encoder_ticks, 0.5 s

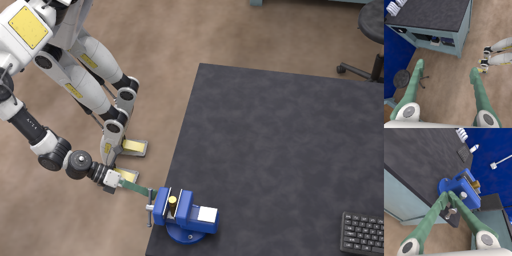R joints 82 100 -113 96 28 5 -152, 480 -730 990, 90 0 -43, 37 -50 78, 0. L joints 93 116 -34 128 -66 52 -131, 327 449 1317, 38 -56 -73, -92 -20 -33, 124. Torso joints 501. Camera 887 -1603 2518, -17 59 -79, 98 21 -6
2984,3186,760,3140,2370,2100,320,0,3103,3373,1665,3505,1299,2645,559,124,501

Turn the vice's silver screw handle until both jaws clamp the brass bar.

2972,3144,759,2947,2405,2227,414,0,3103,3372,1667,3507,1299,2644,563,124,501
